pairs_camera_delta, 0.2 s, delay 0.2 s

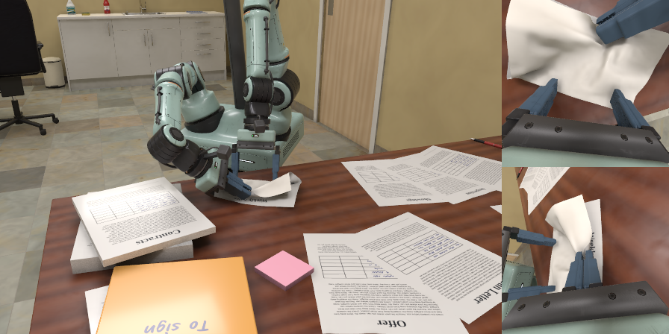R -17 59 1022, 73 49 47, -7 75 -66, 5. L 11 26 1115, -3 100 9, -99 -4 12, 94. Camera 472, 0 -92 -39

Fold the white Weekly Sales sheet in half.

R: position x=+0 y=+2 z=+1 rotation rx=+0.0 ry=-0.1 rz=+0.2 grip=-5 | L: position x=+10 y=-32 z=-28 rotation rx=-0.5 ry=+0.9 rz=+0.4 grip=-18
